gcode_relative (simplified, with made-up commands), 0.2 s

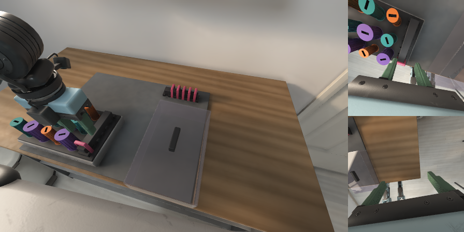R 410 -281 1084, 0 0 -100, 0 -100 0, 110. L 358 288 919, 0 0 -100, 4 -100 0, 46. Base. Head 11 52. Camera 211 15 1225, 60 12 -79, 20 -98 0

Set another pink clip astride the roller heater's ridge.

T2 G91 G1 X43.2 Y-25.7 Z1.9 A0.4 B0.0 C11.5 S46.1
